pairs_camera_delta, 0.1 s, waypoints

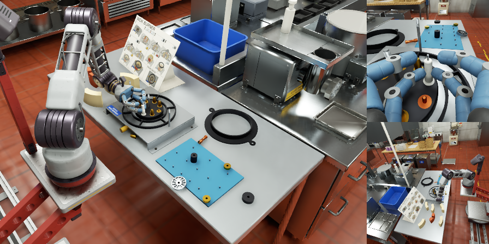R -189 -75 1464, 78 55 -31, -60 52 -61, 25, tips 18 -21 131, 18 21 130, -18 12 146, -18 -11 146. Base. Camera 1012, 3 -76 -65

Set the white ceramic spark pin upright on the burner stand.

position x=+0 y=+2 z=+1 rotation rx=+0.0 ry=-0.1 rz=+0.1 grip=+1 thumb thumb_x=+0 thumb_y=+0 thumb_z=-1 index index_x=+0 index_y=+0 index_z=+0 middle middle_x=+0 middle_y=+8 middle_z=-1 ring ring_x=+0 ring_y=-6 ring_z=-2 | base forward=+0 left=+0 turn_left=+0.0
